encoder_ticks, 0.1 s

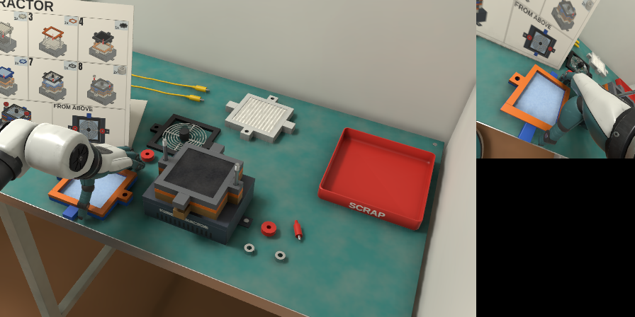R joints -9 10 104 9 -57 3, 398 -277 14, 0 2 -100, 100 0 0, 96, tips 15 -24 117, 21 119 116, 4 119 117, -13 120 113, -28 114 95. Torso joints 451. Base. Camera -125 -735 733, 68 25 -69, 39 -92 6
1941,2163,3227,2155,1402,2080,96,15,-24,117,21,119,116,4,119,117,-13,120,113,-28,114,95,451,0,0,2048

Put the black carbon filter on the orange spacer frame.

1941,2168,3254,2157,1377,2087,96,15,-26,115,21,119,115,4,121,117,-13,121,112,-28,117,93,451,0,0,2048
